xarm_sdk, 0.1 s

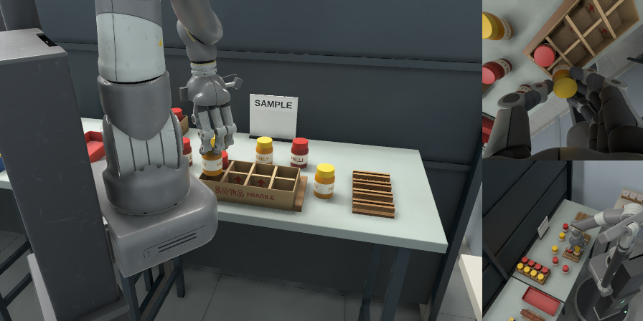R 298 199 152, 0 -8 -100, -6 -100 8, 39, tips 0 -28 175, 30 20 176, 0 35 179, -30 20 176. Camera -133 -603 591, 48 74 -48, 83 -55 -1
arm.set_servo_cartesian([298.4, 199.5, 151.8, 175.6, -0.1, -3.2])
arm.set_gripper_position(220)
arm.move_thumb(0.0, -27.7, 174.8)
arm.move_index(30.3, 20.3, 176.0)
arm.move_middle(0.0, 34.9, 178.7)
arm.move_ring(-30.3, 20.1, 175.8)

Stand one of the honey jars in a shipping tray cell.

arm.set_servo_cartesian([298.4, 199.6, 149.8, 175.6, -0.2, -3.2])
arm.set_gripper_position(138)
arm.move_thumb(0.0, -17.1, 171.3)
arm.move_index(30.3, 20.4, 175.3)
arm.move_middle(0.0, 18.0, 174.7)
arm.move_ring(-30.3, 19.9, 175.8)
